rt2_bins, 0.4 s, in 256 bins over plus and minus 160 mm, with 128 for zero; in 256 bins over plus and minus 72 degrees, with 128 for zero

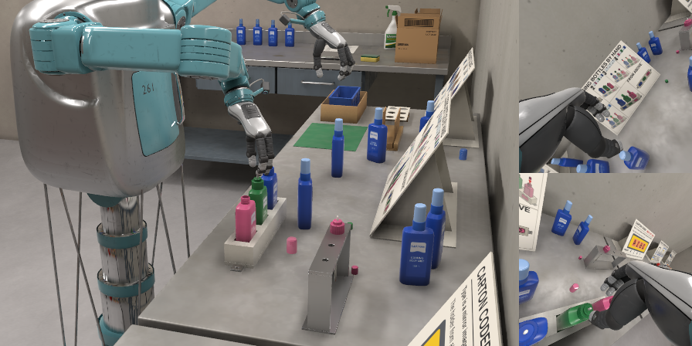R 378 -48 185, 1 1 -100, 66 -75 0, 42, tips 15 18 124, 21 75 125, 4 76 125. L 454 382 308, 0 0 -100, -97 26 0, 48, tips 15 -15 124, 21 -78 125, 4 -78 125. Base. Camera 761 -1314 649, -27 90 -34, 96 29 -1

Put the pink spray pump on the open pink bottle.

0 135 115 134 129 127 158 142 128 128 128 128 128 128 128 128 128 128 128 128 128 128 128 127 128 128 128 128 128 128 128 128 128 128 128 128
